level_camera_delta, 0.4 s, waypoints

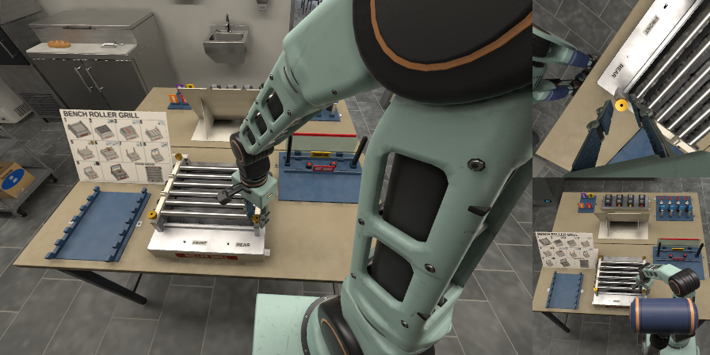R -29 555 316, 0 100 0, -77 0 64, 38. Base. Head 3 50. Camera 716, 0 76 65, 100 0 0

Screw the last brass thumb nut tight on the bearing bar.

R500500501500389500500 B500500500
